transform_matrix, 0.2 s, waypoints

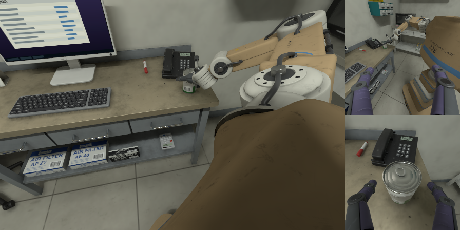R 359 -679 842, 52 -63 -58, -77 -64 0, 116, tips 0 -67 147, 0 65 148. L 393 95 1158, -35 -85 -40, -93 36 7, 126, tips 0 75 146, 0 -74 147. Camera 71 -68 1302, 37 -57 -74, -84 -55 0
right matrix: 0.374 -0.767 0.521 0.359 -0.441 -0.642 -0.628 -0.679 0.816 0.005 -0.578 0.842; gripper: 0.116; thumb: 0.000 -0.067 0.147; index: 0.000 0.065 0.148
left matrix: -0.086 -0.931 -0.354 0.393 -0.391 0.359 -0.848 0.095 0.916 0.065 -0.395 1.158; gripper: 0.126; thumb: 0.000 0.075 0.146; index: 0.000 -0.074 0.147

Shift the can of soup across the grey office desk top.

right matrix: 0.374 -0.767 0.521 0.348 -0.441 -0.641 -0.628 -0.666 0.816 0.005 -0.578 0.856; gripper: 0.126; thumb: 0.000 -0.074 0.146; index: 0.000 0.073 0.147
left matrix: -0.087 -0.931 -0.353 0.393 -0.390 0.358 -0.848 0.095 0.917 0.064 -0.394 1.158
